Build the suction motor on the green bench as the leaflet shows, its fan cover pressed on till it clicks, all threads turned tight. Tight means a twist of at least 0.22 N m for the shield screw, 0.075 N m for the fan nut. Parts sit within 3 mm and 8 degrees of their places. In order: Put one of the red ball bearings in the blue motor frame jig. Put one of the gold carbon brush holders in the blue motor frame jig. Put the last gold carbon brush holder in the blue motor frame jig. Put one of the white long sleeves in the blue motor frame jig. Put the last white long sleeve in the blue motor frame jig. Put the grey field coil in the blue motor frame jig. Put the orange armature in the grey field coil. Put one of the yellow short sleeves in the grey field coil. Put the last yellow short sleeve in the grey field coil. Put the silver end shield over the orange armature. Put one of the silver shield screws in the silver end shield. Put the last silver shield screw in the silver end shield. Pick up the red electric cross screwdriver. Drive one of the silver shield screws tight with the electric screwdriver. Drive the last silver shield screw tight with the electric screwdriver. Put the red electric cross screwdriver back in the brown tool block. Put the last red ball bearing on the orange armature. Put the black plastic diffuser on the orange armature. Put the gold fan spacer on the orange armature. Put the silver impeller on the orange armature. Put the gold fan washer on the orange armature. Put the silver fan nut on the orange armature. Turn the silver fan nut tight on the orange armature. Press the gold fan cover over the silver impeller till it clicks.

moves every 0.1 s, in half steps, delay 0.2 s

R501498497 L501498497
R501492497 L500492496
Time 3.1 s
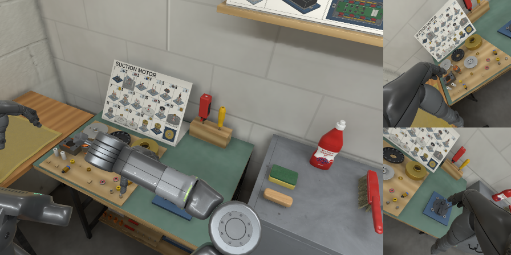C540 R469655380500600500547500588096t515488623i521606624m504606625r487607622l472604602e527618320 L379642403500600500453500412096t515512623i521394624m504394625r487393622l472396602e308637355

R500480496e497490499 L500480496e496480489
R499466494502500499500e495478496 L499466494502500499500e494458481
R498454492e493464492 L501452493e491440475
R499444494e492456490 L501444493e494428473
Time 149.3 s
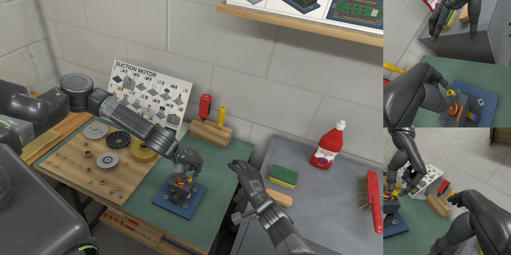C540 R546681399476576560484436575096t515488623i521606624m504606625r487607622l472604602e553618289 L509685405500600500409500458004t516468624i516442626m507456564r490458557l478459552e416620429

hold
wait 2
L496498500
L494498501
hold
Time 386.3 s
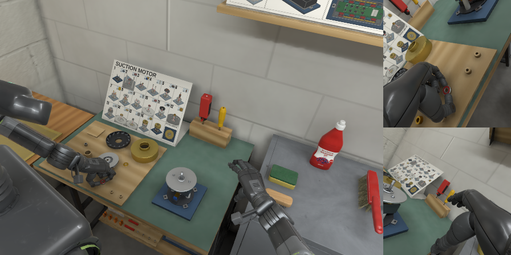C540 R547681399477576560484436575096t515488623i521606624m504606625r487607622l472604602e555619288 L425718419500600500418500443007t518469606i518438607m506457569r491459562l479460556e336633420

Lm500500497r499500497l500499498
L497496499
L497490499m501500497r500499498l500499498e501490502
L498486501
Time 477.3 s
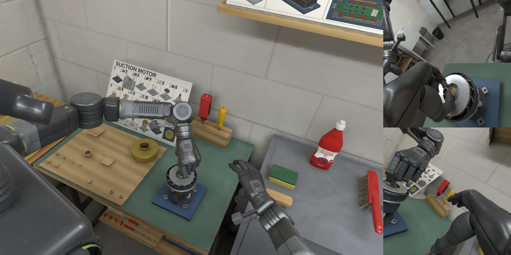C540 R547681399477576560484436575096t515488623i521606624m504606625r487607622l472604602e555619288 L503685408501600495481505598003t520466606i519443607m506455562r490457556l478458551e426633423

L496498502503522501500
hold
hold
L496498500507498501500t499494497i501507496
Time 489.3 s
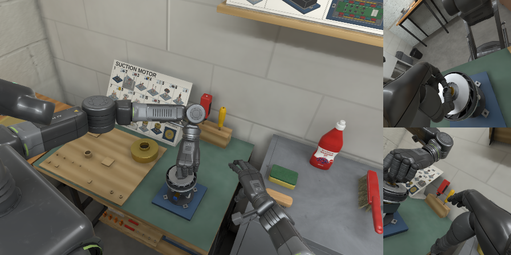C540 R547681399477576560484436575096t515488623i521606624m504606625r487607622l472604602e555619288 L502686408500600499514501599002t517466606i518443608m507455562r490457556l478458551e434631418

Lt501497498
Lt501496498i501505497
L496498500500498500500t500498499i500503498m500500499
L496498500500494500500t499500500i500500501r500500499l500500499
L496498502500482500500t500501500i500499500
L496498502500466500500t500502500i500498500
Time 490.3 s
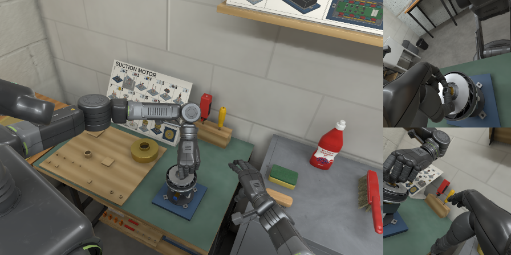C540 R547681399477576560484436575096t515488623i521606624m504606625r487607622l472604602e555619288 L502686409499600500490500600006t517468606i518440609m507455563r490457556l478458551e428632422

L497496499499398498500i500498499m500500506r500502506l500501504e419476536
L497494499501408497500t500499500m499500506r500500503l500501503e439452527
L497496499501416497500t500499500m499501505r500500502l500500502
L496498500499424498500r500500502e478444510
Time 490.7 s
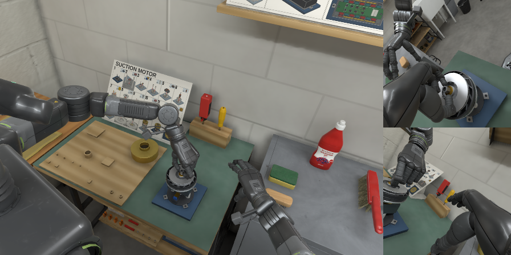C540 R547681399477576560484436575096t515488623i521606624m504606625r487607622l472604602e555619288 L502686410499600500428499569011t517472606i518435608m507456569r490460561l479460555e410630431

L496498500499428498500m500500502l500500502e495442503
L496496500499432498500r500500502
L496496497499430498500r500500502l500500502e511470496
L495498498498426501500
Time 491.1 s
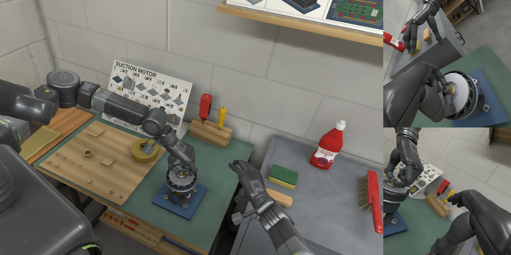C540 R547681399477576560484436575096t515488623i521606624m504606625r487607622l472604602e555619288 L501686410499600501402499522010t517471606i518435608m506457574r490460564l478460557e405618433

L497498499500422500500l501500501
L498498501500412500500
L496498500500400500500l501501501e556514481
L496496500502394499500
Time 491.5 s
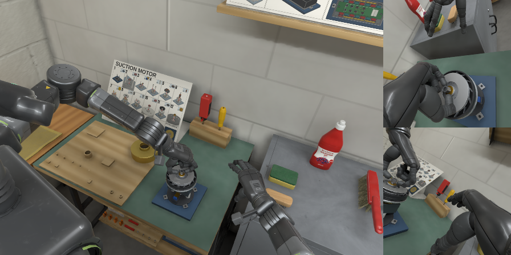C540 R547681399477576560484436575096t515488623i521606624m504606625r487607622l472604602e555620288 L501686410499600500404499472010t517471606i518435608m506457574r490460566l478460559e407615433

L496498497502392499500e581512464
L496500497500394500500
L496498497501400502500
L496498497501416502500e564518458
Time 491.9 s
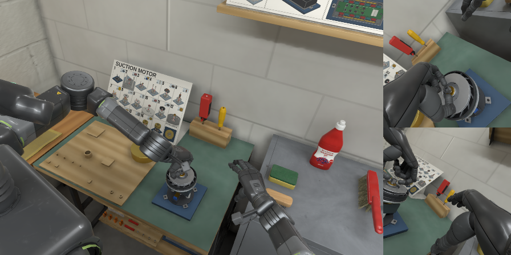C540 R547681399477576560484436575096t515488623i521606624m504606625r487607622l472604602e555619288 L501686410501600500444500417010t517471606i518435608m506457574r490460566l479461560e419618428

L494500497499438503500
L495498498499462503500
L495500498498480501500
L497498499500492500500
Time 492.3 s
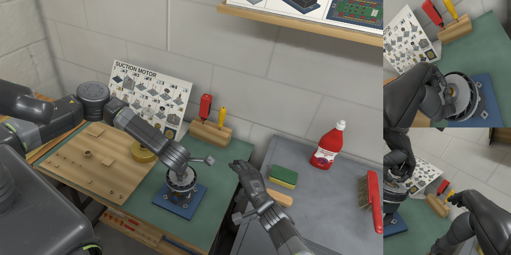C540 R547681399477576560484436575096t515488623i521606624m504606625r487607622l472604602e554619288 L501685409501600500499500400010t517471606i518435608m506457574r490460566l479461560e431622421

hold
hold
L497498499500504500500t500495500i500505500
L497498499500510500500
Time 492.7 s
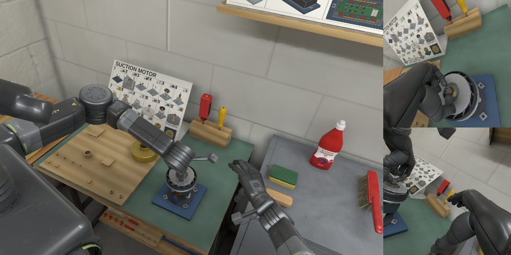C540 R547681399477576560484436575096t515488623i521606624m504606625r487607622l472604602e555619288 L500686409500600500508500400010t517471606i518435608m506457574r490460566l479461560e433623419

L497498499500522500500
L498498501500532500500i500505500
L496498502500550500500t500502500i501505500e469482522
L497498504500568500500t500502499i500501499
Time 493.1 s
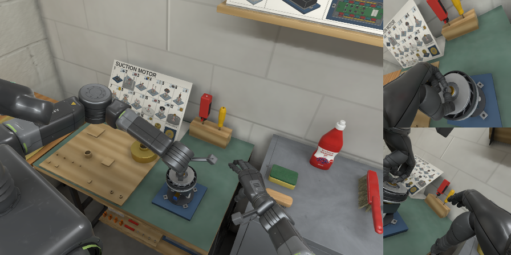C540 R547681399477576560484436575096t515488623i521606624m504606625r487607622l472604602e555619288 L501686409500600500501500400004t517467607i518439608m506457574r490460566l479461560e432622420

L498498501499594498500t501498498i501502498m500500499r500500499l500500499
L498498501499612498500t501493497i501504497m500500497r500500497l500500497e415482545
L498496501499622498500t501493497i501505497l501500497
L500496500500620500500t500493497i501507497m500500497r500500497e425482530
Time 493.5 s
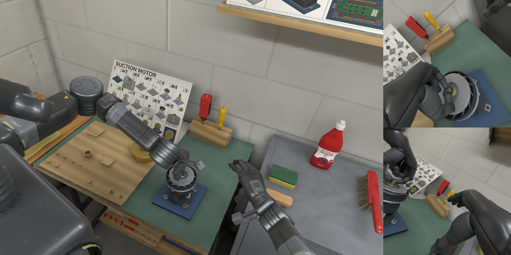C540 R547681399477576560484436575096t515488623i521606624m504606625r487607622l472604602e554619288 L501686409499600500457500410004t518468606i518441607m506456574r490460566l479461560e423619426

L500496500499604498500i501507497m500500497r500500497l501499497e446474518
L500496500499584498500m500500497
L500496500499572498500t500493497i501507497m500500497r500500497e480476504
L500496500499568498500m500500497r500500497l500500498
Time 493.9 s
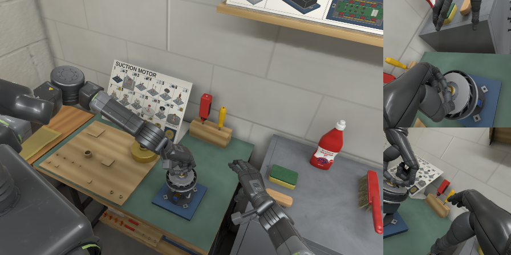C540 R547681399477576560484436575096t515488623i521606624m504606625r487607622l472604602e555619288 L501686410499600501405499468001t518466605i519442607m506456570r490460562l479461556e408615432

L500496500499566498500
L500496500499564498500m500500497r500499497l500500498e497548504
L500496500499566498500e496580502
L499496498499570498500e509588495
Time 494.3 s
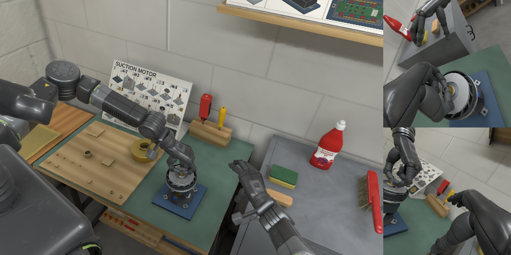C540 R547681399477576560484436575096t515488623i521606624m504606625r487607622l472604602e555619288 L501686409499600501401499515001t517465606i518442608m506456566r491460559l479460553e406613433

L497496499500580500500m500499498r499499499l500499499
L498498496500590500500
L498498496500604500500
L498498496500614500500t501494497r500498499l500499499
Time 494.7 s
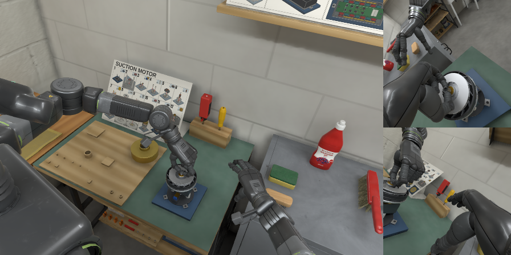C540 R547681399477576560484436575096t515488623i521606624m504606625r487607622l472604602e555619288 L502686410500600500420500560001t517465606i518442608m506456564r490459557l479460552e408627432

L497498495500610500500e606498444
L497496495500592500500
L496496497502564499500
L496496500502542499500
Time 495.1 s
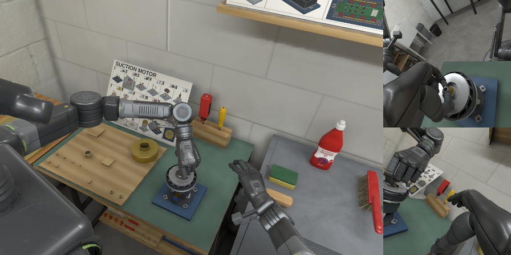C540 R547681399477576560484436575096t515488623i521606624m504606625r487607622l472604602e555619288 L502686409500600499480501598002t517465606i518442608m506455563r490457556l478458551e425632424

L494496501502522499500
L496496500
hold
hold
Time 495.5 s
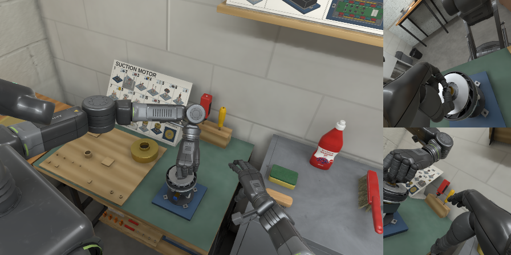C540 R547681399477576560484436575096t515488623i521606624m504606625r487607622l472604602e555619288 L502686409501600499514501599002t517465606i518442608m506455563r490457556l478458551e435631417

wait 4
L496496500500498500500t501496498i501505497
L496496500500490500500t500499500i500501500
L496496500500474500500t500501500i500499500
L496496502500456500500t500502500i500499500
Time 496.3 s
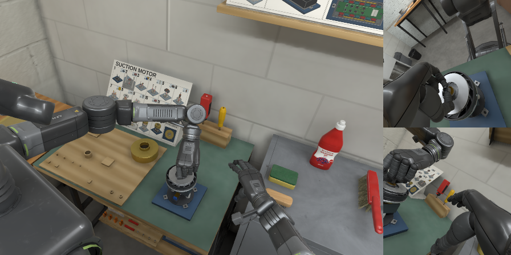C540 R547681399477576560484436575096t515488623i521606624m504606625r487607622l472604602e555619288 L502686409500600500514500599002t517466606i518442608m506455563r490457556l478458551e435630417

L496498502500428500500t500502499i500498499e431502545
L497498504500406500500t500503500i499498500
L496496502499394498500t500504500i499496500
L496496502499394498500t500502500e411482542
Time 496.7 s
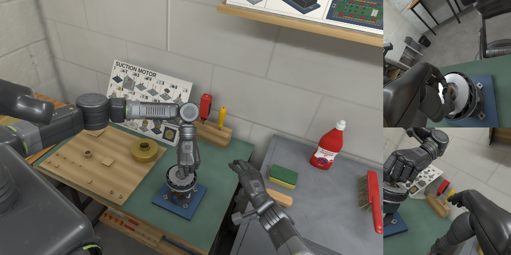C540 R547681399477576560484436575096t515488623i521606624m504606625r487607622l472604602e555619288 L502686409500600500485500599005t517468606i518440608m506455563r490457556l478458551e427631423

L496496500499402498500
L497496499499410498500i500498499m500501504r500501502l500501501e446444523
L497498499501420497500i500499500m500501506r500502506l500502505
L496498502501426497500t500500501m500500506r500501504l500501504
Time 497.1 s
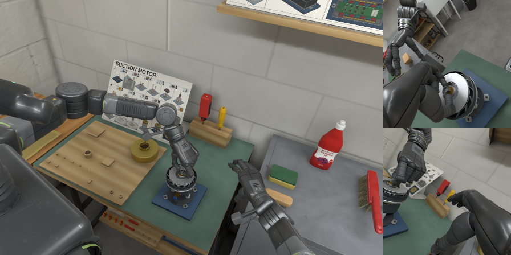C540 R547681399477576560484436575096t515488623i521606624m504606625r487607622l472604602e555619288 L502686410499600500424499565010t517471606i518436608m506455563r490457556l478458551e409628432

L496498500499432498500m500500506r500503504l501501506e497438499
L495498498498434501500m500500505r500502504
L496498497498432501500m500500504l501501504
L496500500500428500500l500500502
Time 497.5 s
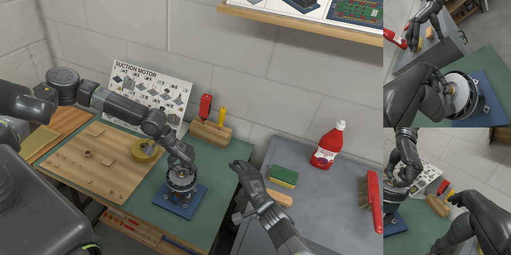C540 R547681399477576560484436575096t515488623i521606624m504606625r487607622l472604602e555619288 L501686410500600500402500518010t517471606i518435608m506456570r490459561l478460555e405616433

L496496502502422499500r500500502
L496496500502410499500m500500501l500500501e542512488
L497498499500398500500r500499501
L497498499500392500500r500499501e575512470
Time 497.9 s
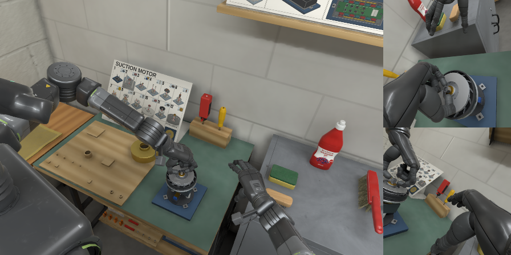C540 R547681399477576560484436575096t515488623i521606624m504606625r487607622l472604602e554619288 L501686410499600500405499470010t517471607i518435608m506456573r490461564l478461559e408614432

L496494497500394500500
L495496496502394499500
L494502497501402502500e576522456
L496500497501420502500
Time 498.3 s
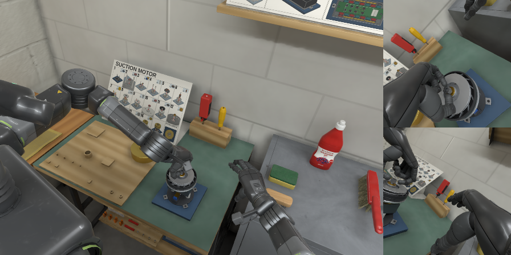C540 R547681399477576561484436575096t515488623i521606624m504606625r487607622l472604602e555619288 L501685410501600499447500415010t517471607i518435608m506456574r490460566l479461560e421616427

L496498497499442503500
L496498497499466503500
L496498500501484502500
L496498500500494500500
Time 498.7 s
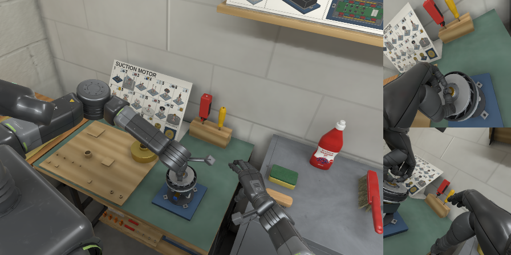C540 R547681399477576560484436575096t515488623i521606624m504606625r487607622l472604602e555619288 L501686409501600500501500400010t517471607i518435608m506456574r490460566l479461560e432620420

hold
L497498499
hold
hold
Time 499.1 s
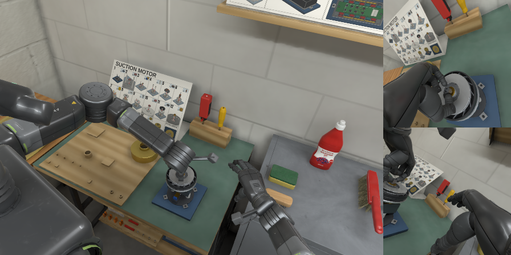C540 R547681399477576560484436575096t515488623i521606624m504606625r487607622l472604602e555619288 L500686409500600500508500400010t517471607i518435608m506456574r490460566l479461560e434621419

hold
hold
L497500499
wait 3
L497498499500506500500t500496500i500504500
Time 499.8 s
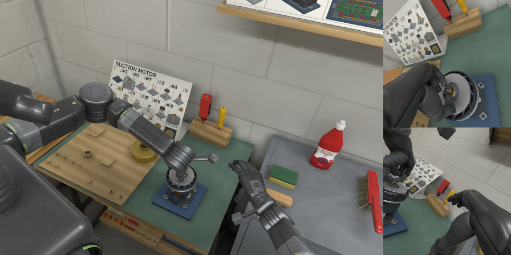C540 R547681399477576560484436575096t515488623i521606624m504606625r487607622l472604602e555619288 L500686409500600500508500400010t517471607i518435608m506456574r490460566l479461560e434621419

L497498499500512500500t500495500i500505500
L498496501500520500500i500505500
L498496501500532500500i501506500e483486511
L498498501500550500500i501506500
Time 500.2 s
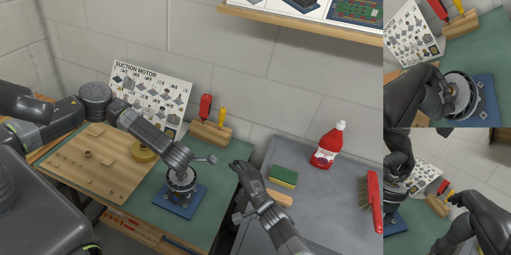C540 R547681399477576560484436575096t515488623i521606624m504606625r487607622l472604602e555619288 L501686409500600500503500400004t517467607i518439608m506456574r490460566l479461560e433621420

L497498504499568498500t500502499i500502499
L496500502499592498500t501498497i501503497m500500498r500500498l500500498e434480538
L498498501499610498500t501494496i501505496m500500497r500500497l501500497
L500498500500622500500t500493496m500500497
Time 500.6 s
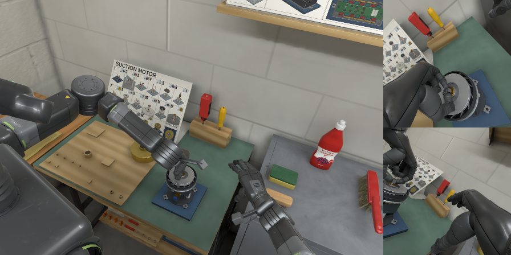C540 R547681399477576560484436575096t515488623i521606624m504606625r487607622l472604602e554619288 L501686410500600500465500406004t517468607i518442608m506456574r490460566l479461560e427618424

L500498500499620498500t500492497i501507497m500500497r500500497l501499497e422486532
L500496500499602498500m500500497r500500497e444472519
L500496500499582498500m500500497l500500498e468466508
L499496498499570498500i501507497m500500497r500500497l500500498
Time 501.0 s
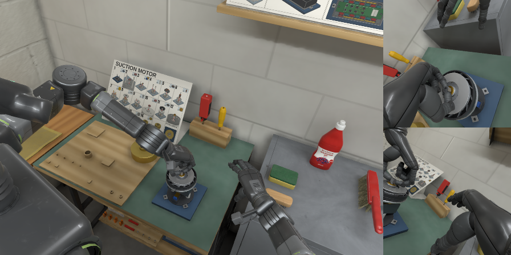C540 R547681399477576560484436575096t515488623i521606624m504606625r487607622l472604602e554619288 L501686410499600500408499460002t518466605i518443607m506456570r490460562l479460556e411615431

L499496498499566498500
L500496500499564498500m500500497r500499497l500499498
L500496500499564498500e496540505
L499496498499564498500i502508496m500500497l500499498e494576506
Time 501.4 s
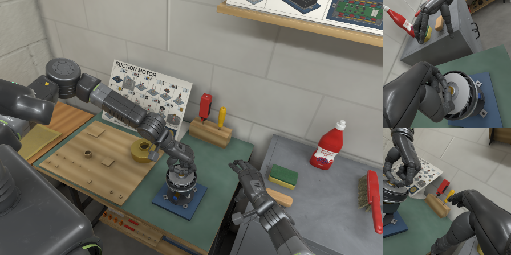C540 R547681399477576560484436575096t515488623i521606624m504606625r487607622l472604602e555619288 L502686410499600500400499508001t517466606i518442608m506456567r490460559l479460554e407610432

L499498498499568498500m500499498r499499498e500598500
L497498499500580500500e521598488
L496498497502592499500
L498498496502606499500m500499499r500498499l500499499
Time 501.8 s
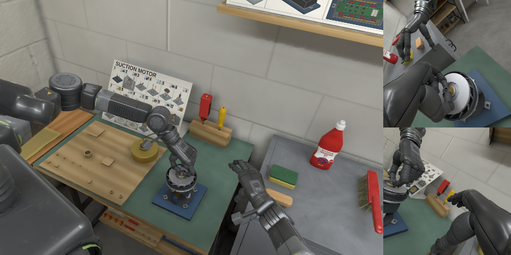C540 R547681399477576560484436575096t515488623i521606624m504606625r487607622l472604602e555619288 L502686409500600500414500551002t517466606i519443608m506456564r490459557l478459552e406622433

L498498496502618499500
L495498496500612500500
L495498496500592500500e595488445
L495498498501568502500
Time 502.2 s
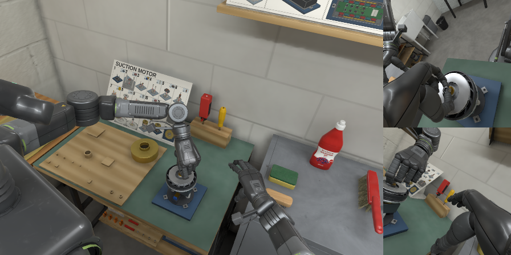C540 R547681399477576560484436575096t515488623i521606624m504606625r487607622l472604602e555619288 L502686409500600500470500595002t517466606i519443608m506454563r490457556l478458551e420633427

L496496500503546501500
L496498500500524500500
hold
hold
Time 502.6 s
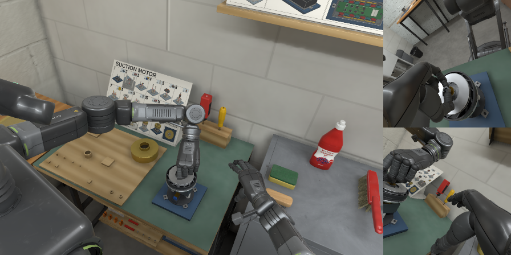C540 R547681399477576560484436575096t515488623i521606624m504606625r487607622l472604602e555619288 L502686408500600500513500599002t517466606i519443608m506454562r490457555l478458551e434631418

hold
Lt502494497
L496498500502496499500t501497499i500504498
L496498500502490499500t500501500i500500501
L496496502500474500500i500499500
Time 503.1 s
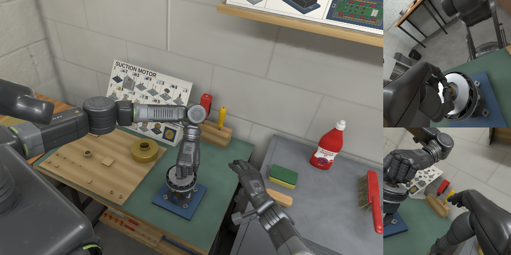C540 R547681399477576560484436575096t515488623i521606624m504606625r487607622l472604602e555619288 L502686408500600499514501599002t517466606i519443608m506454562r490457555l478458551e435631417

L496498502500456500500t500502500i500498500
L496498502500428500500t500502500i500498499e429506546
L496498502500406500500t500504501i500497499
L496496502499394498500t500504500i499494499m500501505r500501502l500501501
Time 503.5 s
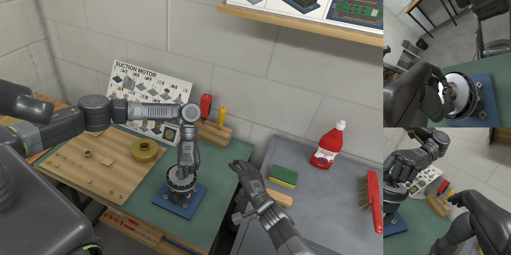C540 R547681399477576560484436575096t515488623i521606624m504606625r487607622l472604602e555619288 L502686409500600500492500600005t517468606i519441609m506454562r490457555l478458551e430632420

L496498502499394498500t500502500m500502507r500502506l501502505e407486542
L497496499499400498500i499497500m500502507r500502505l500502504e429462532
L499496498499408498500i499500500m500501506r500501507l501502506e455424522
L496496497501418497500m500500505r500501505e481396511
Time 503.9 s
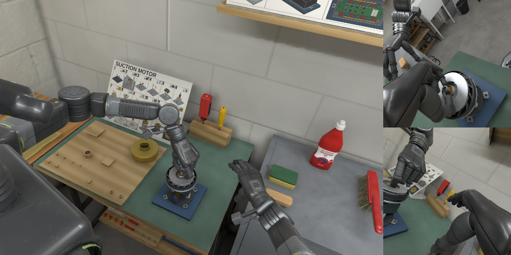C540 R547681399477576560484436575096t515488623i521606624m504606625r487607622l472604602e555619288 L502686410499600500429499571011t517471607i518435607m506456568r490459559l478460554e412631430

L496498500499430498500r500501504l501501504e496398500
L494498501499436498500r500500502e502426495
L496498500499438498500r500500501
L495496498500434500500
